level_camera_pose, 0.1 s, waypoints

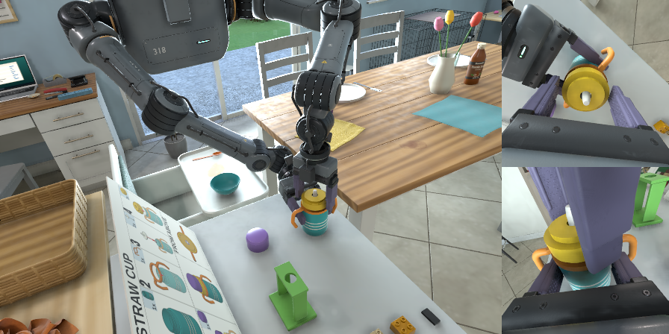R 109 595 628, 37 29 -88, -92 0 -39, 70. L 108 541 631, 0 100 0, 77 0 -64, 79. Camera 651, -6 56 82, 99 10 0
R527649407537529412408500461070 L527635408500600500577500436079

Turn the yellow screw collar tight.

R528649407537530412408500461060 L527635408500600500578500438041
